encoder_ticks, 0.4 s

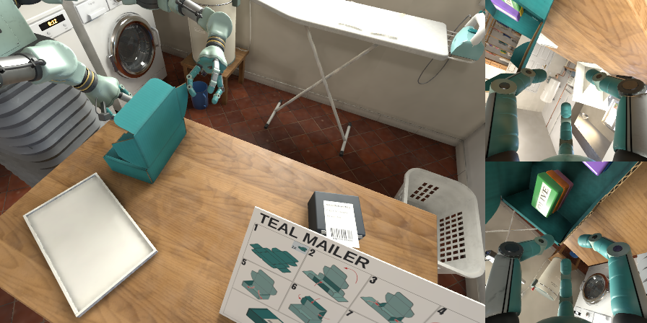R joints 104 15 -114 116 -124 51 93, 452 78 922, 23 44 -86, -96 -3 -28, 40, tips 0 -28 147, 24 14 147, -24 14 146. L joints 83 39 -94 53 -43 73 40, 664 180 975, 19 -89 -42, 44 46 -77, 64, tips 0 40 147, 35 -20 146, -35 -20 147. Torso joints 337. Base. Camera 962 -356 1466, -17 56 -81, 93 35 5
3234,2221,755,3364,640,2625,3102,40,0,-28,147,24,14,147,-24,14,146,2994,2494,984,2649,1560,2882,2501,64,0,40,147,35,-20,146,-35,-20,147,337,0,0,2048

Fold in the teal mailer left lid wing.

3162,2216,726,3338,549,2615,3138,40,0,-28,147,24,14,147,-24,14,146,2992,2494,984,2649,1561,2881,2499,64,0,41,147,35,-20,146,-35,-20,146,338,0,0,2048
